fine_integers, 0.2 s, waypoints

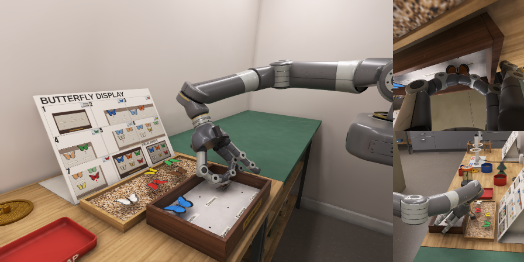R 431 263 841, -57 11 -82, -33 -94 10, 0, tips 0 -10 157, 30 99 175, 0 7 160, -30 103 174. Base. Camera 132 819 1156, 57 -78 -26, -80 -60 5
43095,26336,84084,-29350,5556,9501,0,0,-1047,15743,3034,9922,17494,0,660,15962,-3034,10251,17365,0,0,0

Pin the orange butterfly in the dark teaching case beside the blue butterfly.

43090,26335,84079,-29350,5554,9503,0,0,-509,15433,3034,9957,17469,0,-258,15405,-3034,10895,16925,9,1,-1
